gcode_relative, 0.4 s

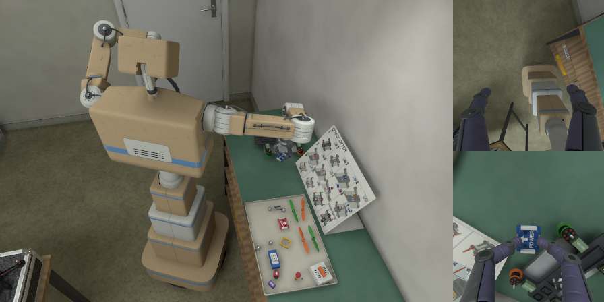R 248 -522 81, 0 0 -100, 55 84 0, 25, tips 0 -19 146, 0 22 147. L 384 144 279, 0 0 -100, 0 -100 0, 126, tips 0 75 146, 0 -74 147. Base. Camera -814 -511 1293, 64 17 -75, 25 -97 -1

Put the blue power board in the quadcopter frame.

T1 G91 G1 X87.5 Y4.2 Z8.6 A0.3 B0.2 C27.6 S10.1
